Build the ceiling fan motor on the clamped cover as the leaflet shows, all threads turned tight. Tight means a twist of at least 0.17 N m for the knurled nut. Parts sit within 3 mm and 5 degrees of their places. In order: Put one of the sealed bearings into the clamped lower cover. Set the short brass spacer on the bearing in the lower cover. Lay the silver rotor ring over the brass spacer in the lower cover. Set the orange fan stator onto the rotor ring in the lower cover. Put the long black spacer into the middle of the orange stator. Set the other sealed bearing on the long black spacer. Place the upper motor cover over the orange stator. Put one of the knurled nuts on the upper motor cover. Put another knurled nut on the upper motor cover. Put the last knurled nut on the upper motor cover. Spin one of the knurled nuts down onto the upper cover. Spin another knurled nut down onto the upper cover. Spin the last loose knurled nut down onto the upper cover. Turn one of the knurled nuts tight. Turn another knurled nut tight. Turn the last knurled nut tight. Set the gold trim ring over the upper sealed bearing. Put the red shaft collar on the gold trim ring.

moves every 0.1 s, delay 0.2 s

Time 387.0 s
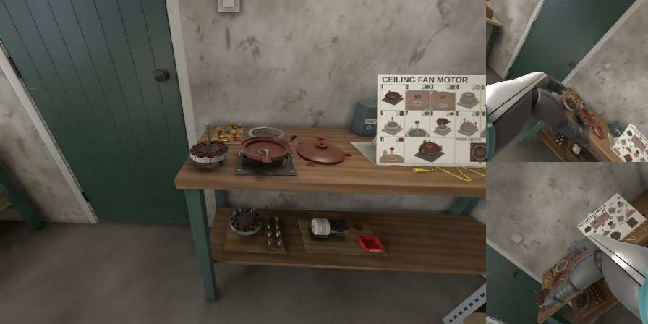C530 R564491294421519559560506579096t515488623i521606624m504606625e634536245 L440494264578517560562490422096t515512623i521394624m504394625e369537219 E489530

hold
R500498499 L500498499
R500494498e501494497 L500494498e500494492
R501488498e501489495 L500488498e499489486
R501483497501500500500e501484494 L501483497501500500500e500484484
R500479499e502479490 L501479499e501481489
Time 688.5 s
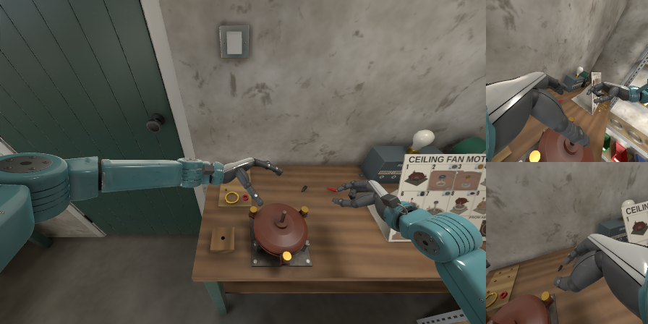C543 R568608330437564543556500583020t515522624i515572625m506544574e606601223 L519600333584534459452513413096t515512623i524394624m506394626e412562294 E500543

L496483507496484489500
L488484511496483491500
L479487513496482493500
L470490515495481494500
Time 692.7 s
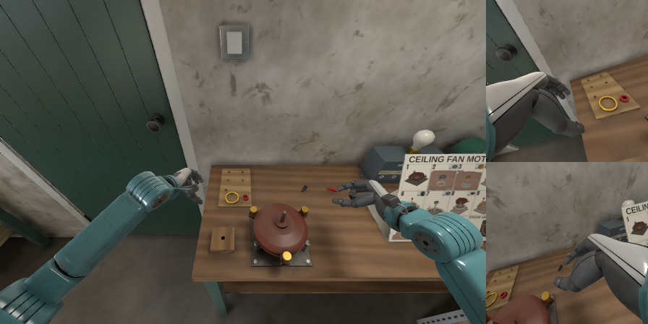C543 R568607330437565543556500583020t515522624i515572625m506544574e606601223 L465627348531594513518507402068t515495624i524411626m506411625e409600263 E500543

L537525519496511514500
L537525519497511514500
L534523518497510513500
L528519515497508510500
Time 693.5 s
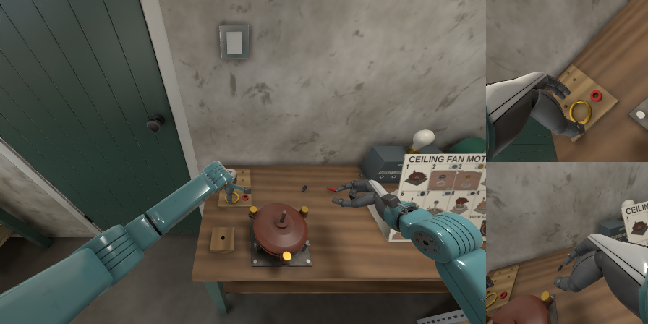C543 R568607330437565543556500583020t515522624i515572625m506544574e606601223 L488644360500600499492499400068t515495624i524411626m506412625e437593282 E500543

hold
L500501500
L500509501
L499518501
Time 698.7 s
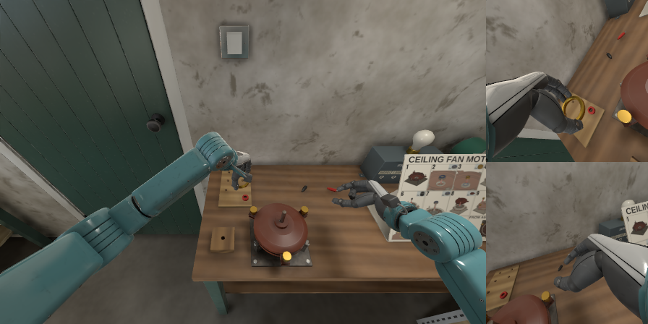C543 R568608330437564543556500583020t515522624i515572625m506544574e606601223 L498614352500600501457501410052t515488624i524421625m506421625e431587287 E500543

L519486483500519499500
L518493483500519500500
L518497483500519500500
L518499483499519500500
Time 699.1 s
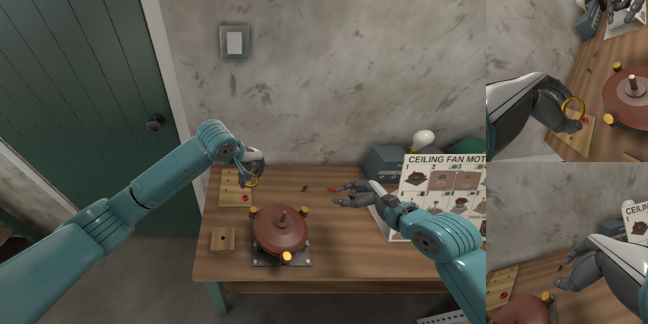C543 R568608330437564543556500583020t515522624i515572625m506544574e606601223 L506606343500600501431500427052t514488625i524422626m506421625e432583290 E500543

L518500483499519500500t502493499m500503499
L518501483500519500500
L518503483500518499500
L518504483500518499500
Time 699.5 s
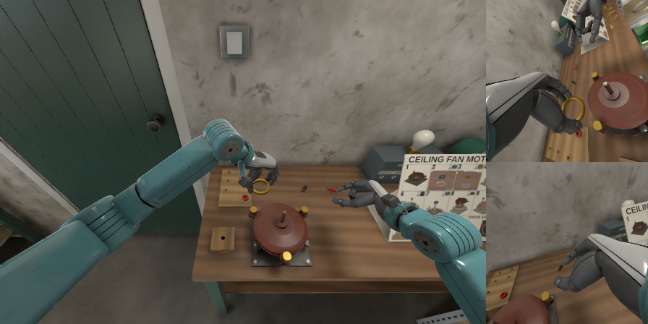C543 R568608330437565543556500583020t515522624i515572625m506544574e606601223 L514606336499600500414500449052t515489624i524422626m506421625e435582291 E500543

L518505482500519500500
L518506483500519500500
L518507483500519500500
L518509483499519500500
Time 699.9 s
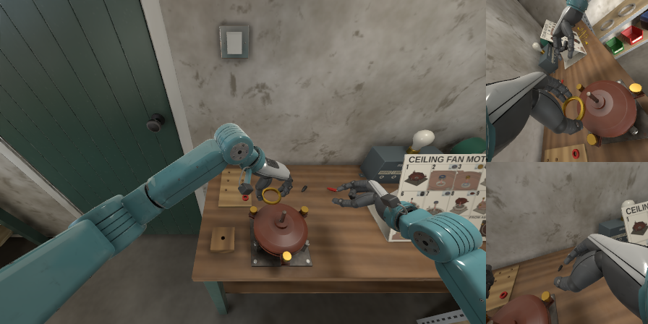C543 R568608330437565543556500583020t515522624i515572625m506544574e606601223 L521608330500600501404500471052t515489624i524422626m506422625e438582291 E500543

L517512484499517500500
L511521489500512500500
L505531494
L501534498500502500500
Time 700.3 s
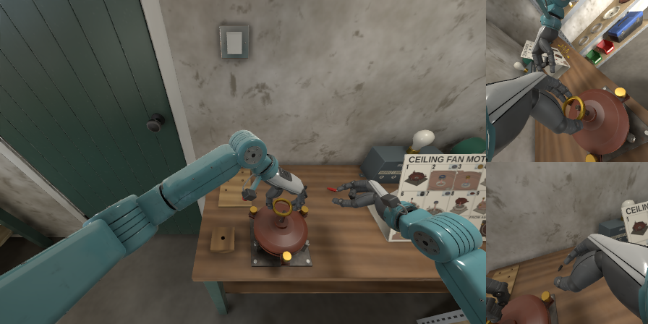C543 R568608330437564543556500583020t515522624i515572625m506544574e606601223 L528614323500600500400500498052t515489624i524422626m506422625e444582290 E500543

L500529500
L500517500
hold
hold
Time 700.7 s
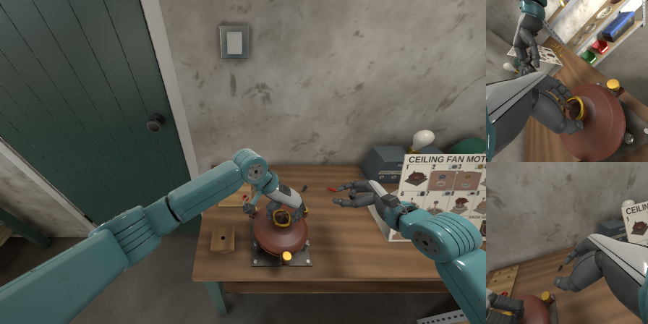C543 R568608330437565543556500583020t515522624i515572625m506544574e606601223 L529626322500600500400500500052t515489624i524422626m506422625e445586287 E500543

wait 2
L501503501
L502506501
L502507500
L501506500
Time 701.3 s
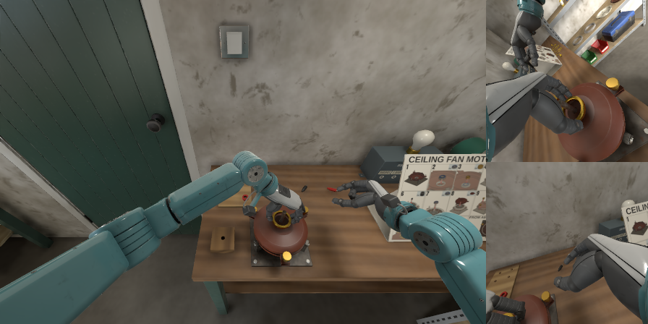C543 R568608330437565543556500583020t515522624i515572625m506544574e606601223 L529627322500600500400500500052t515489624i524422626m506422625e446587287 E500543

L500506500
L500506500
L500504500
L500502500
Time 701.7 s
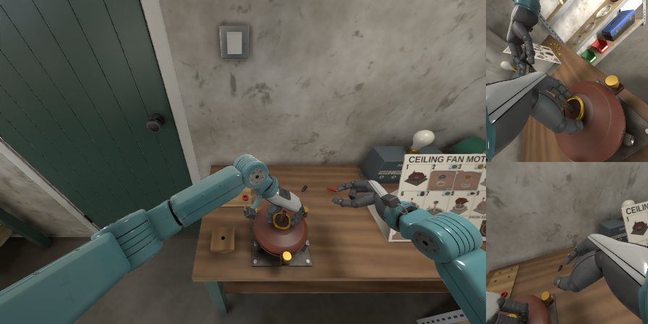C543 R568608330437565543556500583020t515522624i515572625m506544574e606601223 L529629322500600500400500500052t515489624i524422626m506422625e446587286 E500543

hold
hold
hold
hold
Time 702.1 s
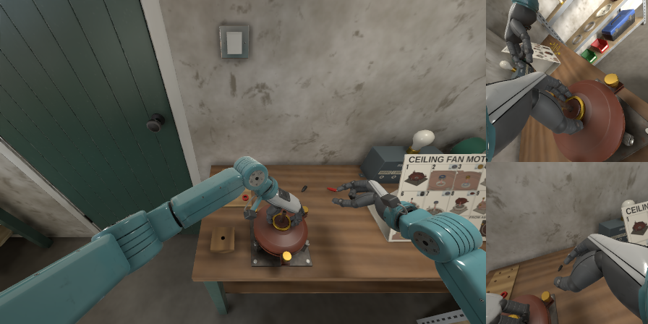C543 R568608330437564543556500583020t515522624i515572625m506544574e606601223 L529630322500600500400500500052t515489624i524422626m506422625e446588286 E500543

hold
hold
L500499500t500494500i499503500m500502500
L500498500t500498500i500501500m500501500
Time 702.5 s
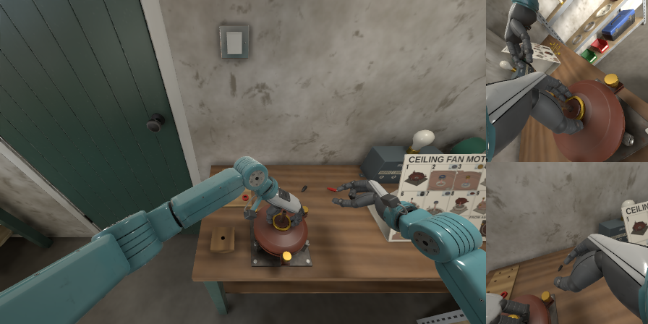C543 R568608330437564543556500583020t515522624i515572625m506544574e606601223 L529630322500600500400500500052t515489624i524422626m506422625e446588286 E500543

L500497500t500501500i500499500m500499500
L500497500t500501500i500499500m500499500
L500496500t500502500i500498500m500498500
L500495500t500502500i500497500m500497500
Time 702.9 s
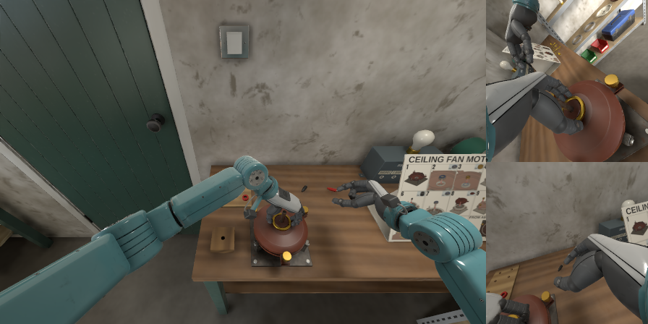C543 R568608330437564543556500583020t515522624i515572625m506544574e606601223 L529629322500600500400500500054t515490624i524420626m506421625e446587286 E500543

Lt500506500i500492500m500493500
Lt500504500i500492500m500493500
hold
Lm500497500
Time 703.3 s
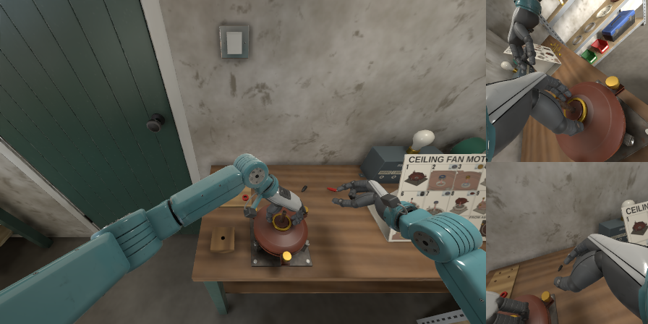C543 R568608330437564543556500583020t515522624i515572625m506544574e606601223 L529628322500600500400500500060t515492624i524417626m506417625e446587287 E500543

hold
R495500503500498499500t500501500i500499500 L500495504
R485500509500494496500t501507499i501494499m500500499 L500486510
R475499515499489492500t500502500i500499500m500499500 L497477517500498499500
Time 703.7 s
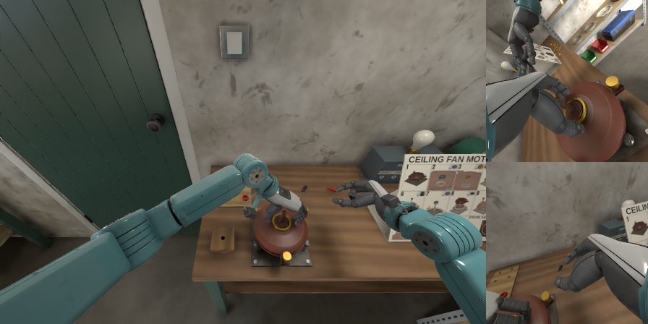C543 R567608331436565542555500583020t515522624i515572625m506544574e606601224 L529627323500600500400500500068t515495624i524411626m506412625e446587287 E500543

R468499519499486490500t501507499i501493499m500500498 L492472522499495498500
R465498520499485490500t500497501i500501501m500500501 L484470520498491496500
R464498521498485490500 L475472510496487494500
R464498521498485490500i499503501 L470477502496484492500
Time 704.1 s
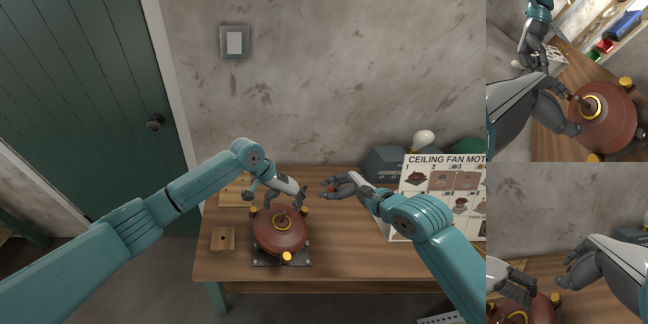C543 R555608337439573530539495592012t516528624i516567625m506543573e606600239 L526616331503600499400503493068t515495624i524411626m506412625e444582290 E500543

R464499520499485490500 L469483500496483492500e461510491
R464500520499485490500 L469489499496483492500
R464500520499485490500 L469494499495484492500
R464503521499484490500 L469498500495484492500
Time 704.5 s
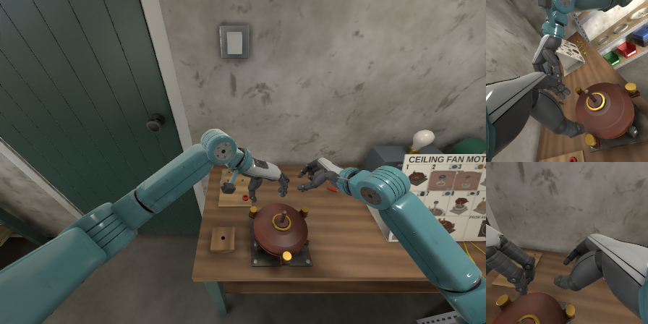C543 R540608345446582515517493598018t515524625i515570626m506543574e600598257 L514608331515599496406513469068t515495624i524411626m506412625e429586287 E500543

R464509520499484490500 L469499500496483493500
R465518520499485490500 L470500500496483493500
R466528519499486490500 L469501499496484492500
R469537517499488491500 L469501500496484492500
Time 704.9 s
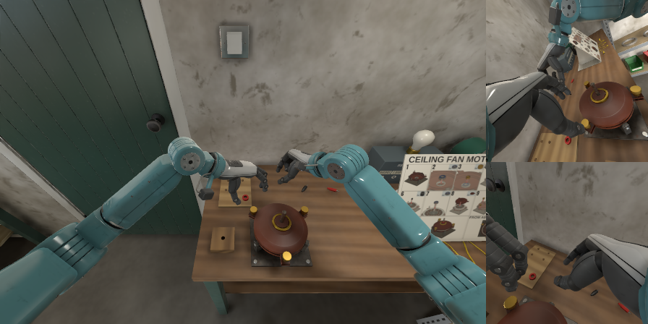C543 R525612353457590502493494600018t515523625i515570626m506543574e590595273 L501608331527596495418521446068t515495624i524411626m506412625e416591278 E500543

R472543515499489492500 L469501499495483492500
R475545513500490493500 L470501499495483492500
R476545513500490494500 L470501499496483492500
R479541511500491495500 L470501499496483493500
